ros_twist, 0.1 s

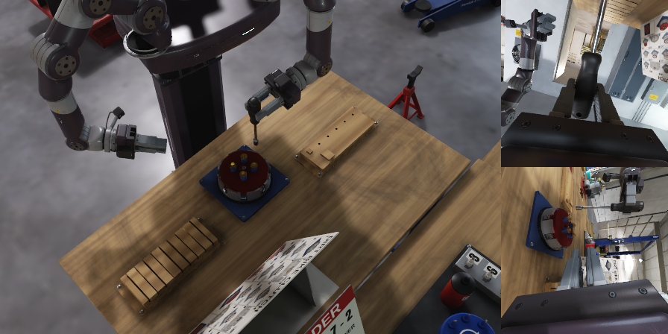R 232 -280 1038, 57 80 -20, 12 16 98, 12. L 354 -51 1148, 7 -99 -14, 99 9 -11, 33. Base. Camera 1092 -546 2173, -48 31 -82, 57 82 -2

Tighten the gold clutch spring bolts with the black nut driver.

right_twist: {linear: {x: 0.000, y: 0.000, z: 0.000}, angular: {x: 0.00, y: 0.00, z: 0.00}}
right_gripper: {position: 0.012}
left_twist: {linear: {x: -0.042, y: -0.067, z: -0.004}, angular: {x: -0.28, y: -0.18, z: -0.91}}
left_gripper: {position: 0.023}
cmd_vel: {linear: {x: 0.000, y: 0.000}, angular: {z: 0.00}}
